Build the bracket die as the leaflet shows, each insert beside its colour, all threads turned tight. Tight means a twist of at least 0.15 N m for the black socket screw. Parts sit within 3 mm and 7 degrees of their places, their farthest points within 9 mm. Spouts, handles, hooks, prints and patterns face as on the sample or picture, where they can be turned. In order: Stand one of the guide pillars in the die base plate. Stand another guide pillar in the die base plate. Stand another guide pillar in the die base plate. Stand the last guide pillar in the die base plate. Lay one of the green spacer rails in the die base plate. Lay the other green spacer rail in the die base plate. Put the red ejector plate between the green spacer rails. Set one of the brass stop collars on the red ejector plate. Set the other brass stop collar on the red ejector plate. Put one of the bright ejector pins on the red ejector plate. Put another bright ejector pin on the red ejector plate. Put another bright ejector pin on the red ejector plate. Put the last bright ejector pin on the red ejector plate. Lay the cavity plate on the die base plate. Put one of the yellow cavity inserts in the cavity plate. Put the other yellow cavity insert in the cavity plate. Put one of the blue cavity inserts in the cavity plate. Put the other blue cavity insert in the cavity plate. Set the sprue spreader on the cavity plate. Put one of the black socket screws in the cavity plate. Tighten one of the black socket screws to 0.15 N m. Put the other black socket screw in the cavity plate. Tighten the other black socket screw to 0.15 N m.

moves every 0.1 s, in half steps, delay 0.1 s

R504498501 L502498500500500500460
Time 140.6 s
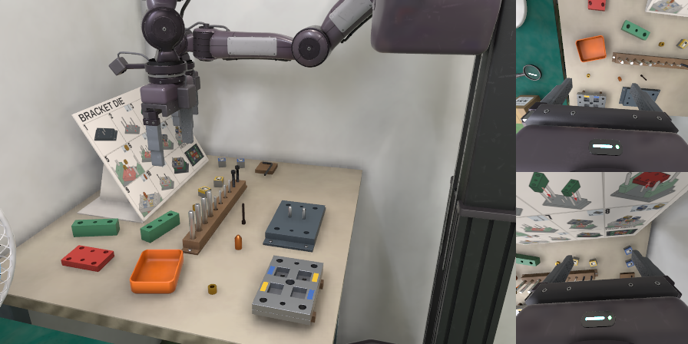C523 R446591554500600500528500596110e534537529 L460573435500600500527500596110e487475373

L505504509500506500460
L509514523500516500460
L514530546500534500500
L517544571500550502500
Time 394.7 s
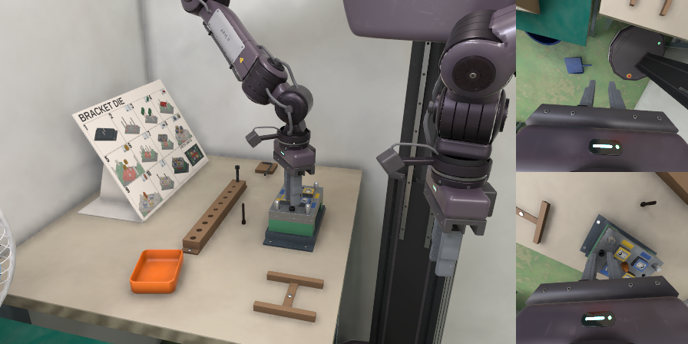C523 R516611463500600501465499594018e469506517 L561592374500600500513500599024e609485331

R466474572500478500500
R459494585498474500500
R456502591498472500500
R454504591500472500500
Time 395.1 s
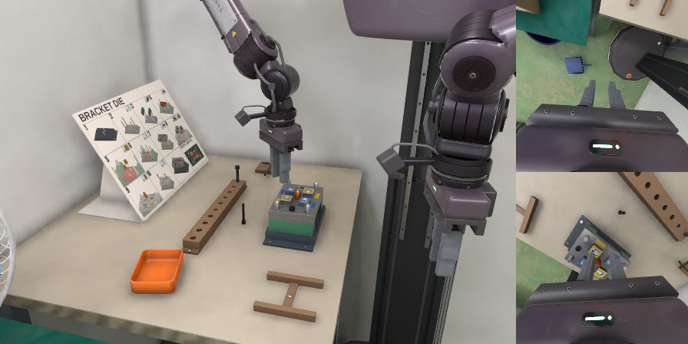C523 R508604477500600500451500587027e465484521 L561592374500600500513500599024e609485331

R456504591500472500500
R456504591500472500500
R456504591500472500500
R458504591500474502500
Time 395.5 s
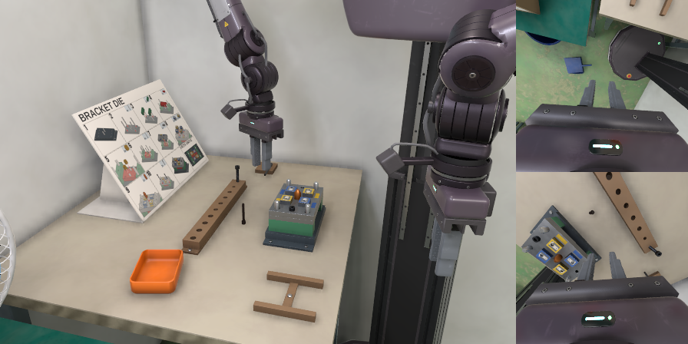C523 R498605497500600500434500575027e464469519 L561592374500600500513500599024e609485331

R458504591500474502500
R458506587500472500500
R461512582500472500500
R470520563500480500500
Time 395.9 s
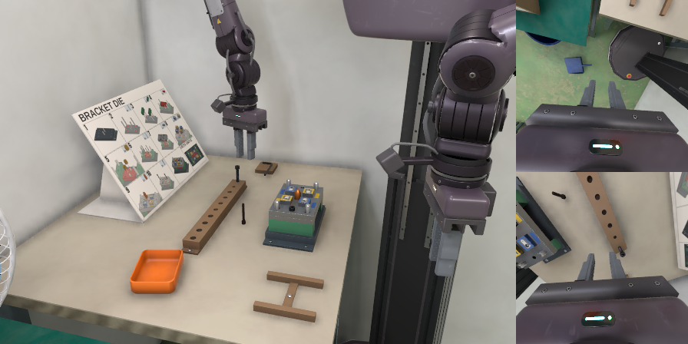C523 R487606517500600500419500559027e463465517 L561592374500600500513500599024e609485331

R485526536500490500500
R496520516
R501508504
R502500500
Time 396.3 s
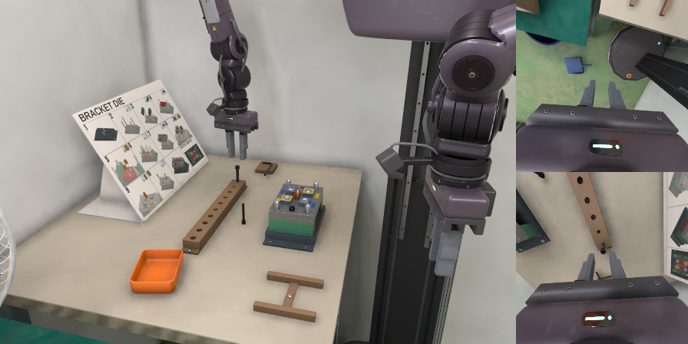C523 R483611527500600500414500550027e464469518 L561592374500600500513500599024e609485331

hold
hold
R500512502
R500524502
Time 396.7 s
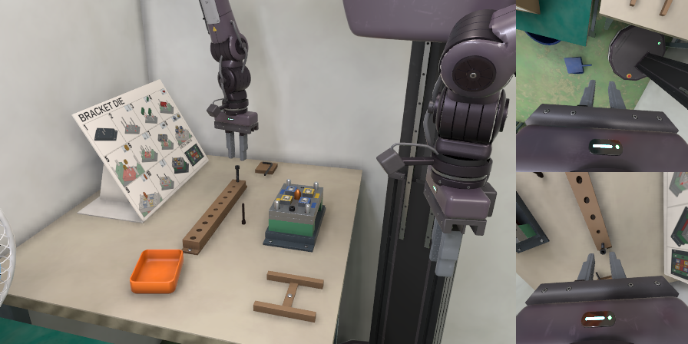C523 R483611527500600500414500551027e464469518 L561592374500600500513500599024e609485331

R500528502
R500526502500500502473
R502516500
R504506499
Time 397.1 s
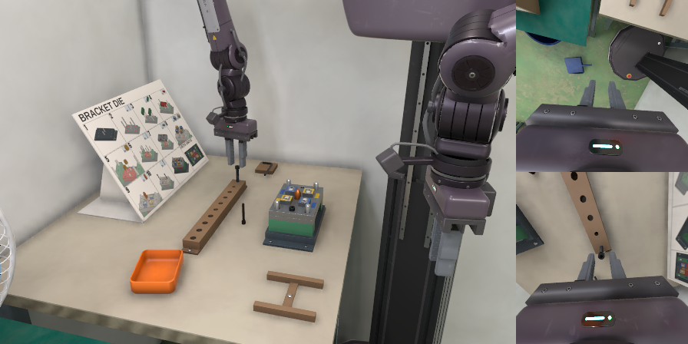C523 R482617527500600500414500551027e464475520 L561592374500600500513500599024e609485331

hold
R502500500
hold
hold
R502484500
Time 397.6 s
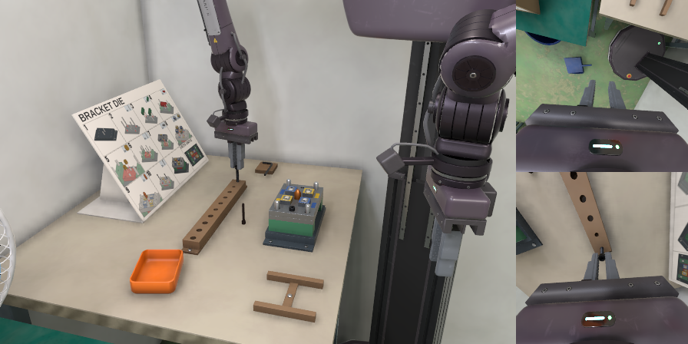C523 R482618527500600500414500551012e464476520 L561592374500600500513500599024e609485331

R504462501
R508434497
R516418486
R538428469
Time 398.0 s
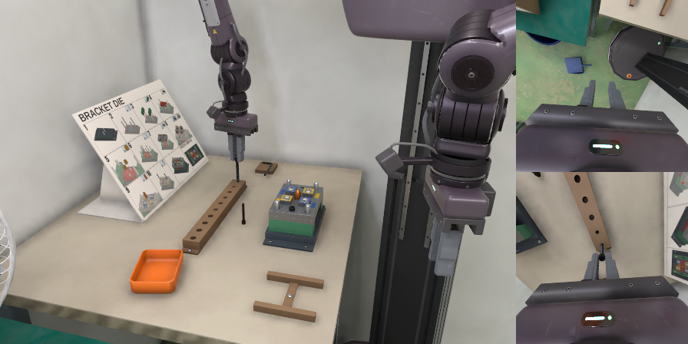C523 R482610527500600500414500551012e463468518 L561592375500600500513500599024e609485331

R558450453
R572470441
R579482436
R581486434500502498500
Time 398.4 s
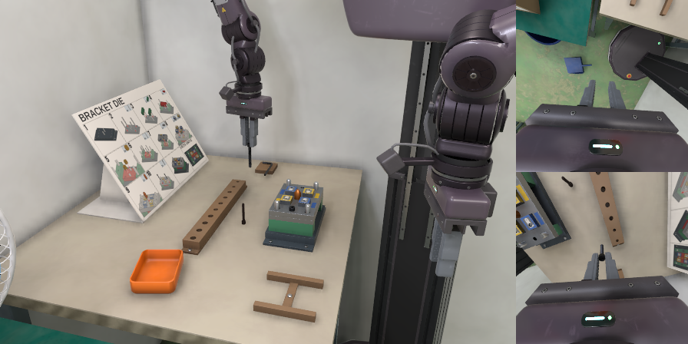C523 R494598517499600500414499551012e463460514 L561592374500600500513500599024e609485331

R581486432
R579486432
R579488434498500500500
R572498441
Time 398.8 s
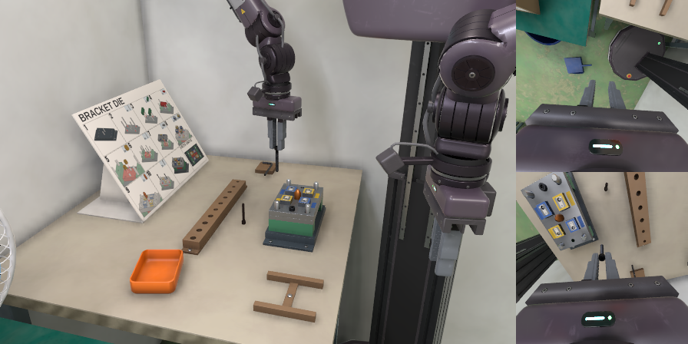C523 R511596502500600501414500551012e463467518 L561592374500600500513500599024e609485331

R561510451
R538522471
R518528488
R507518495
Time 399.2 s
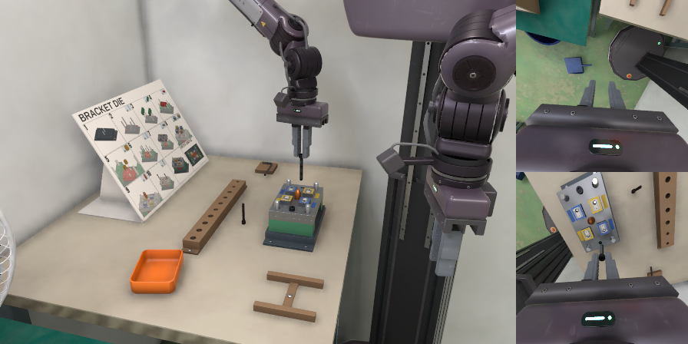C523 R524598492501600500414500551012e466483523 L561592374500600500513500599024e609485331

hold
hold
hold
R504502502
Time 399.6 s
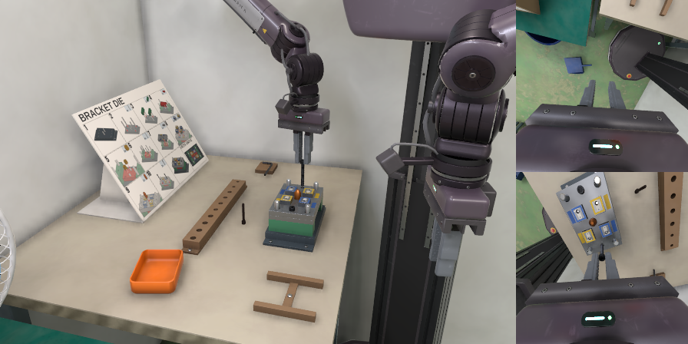C523 R524600491501600500414500552012e467485523 L561592374500600500513500599024e609485331

hold
R502504502
R502506502
R502510500
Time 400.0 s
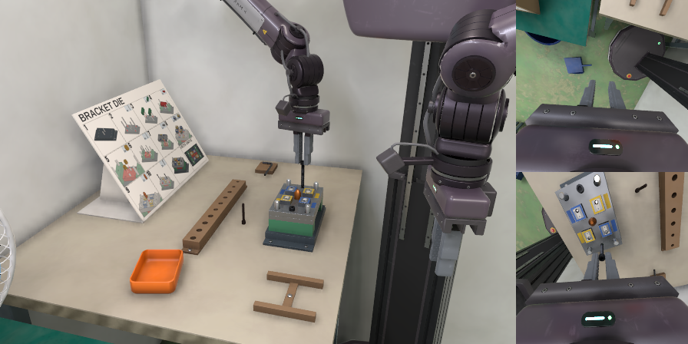C523 R524601491501600500414501551012e467486523 L561592374500600500513500599024e609485331

R502512500
R502518500
R504526501
R502530500
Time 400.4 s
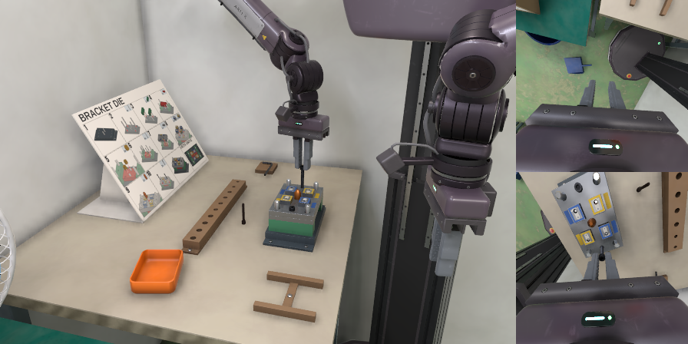C523 R524605491501600500414500552012e468488524 L561592374500600500513500599024e609485331

R502532502
R502532502
R504530501
R502524500
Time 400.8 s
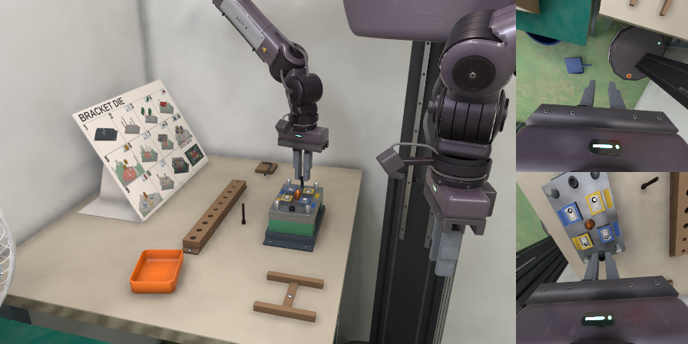C523 R524612491501600500414500551012e469494524 L561592374500600500513500599024e609485331

R502518500502508502500
R502510500502540500500
R502504502502576502500
R502504502500592502500
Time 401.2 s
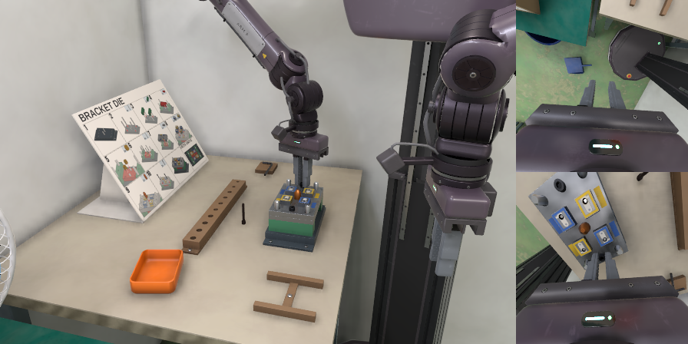C523 R524615491500600501427500568012e471497524 L561592374500600500513500599024e609485331

R502504502500596500500
R502504502500596500500
R501504504500596500500
R501504504500598500500
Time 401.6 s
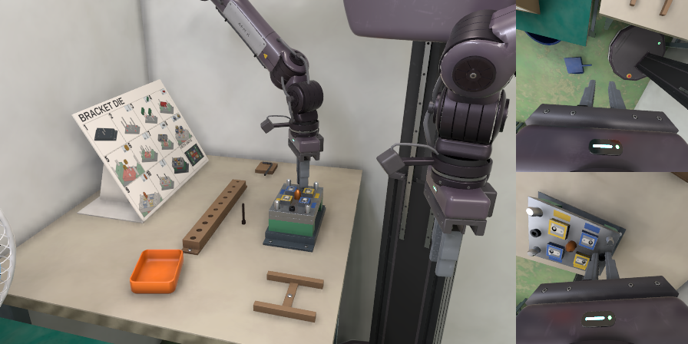C523 R524615491500600500491500600012e471497525 L561592374500600500513500599024e609485331

R501504504502590500500
R501504504502556500500
R501504504500520500500
hold
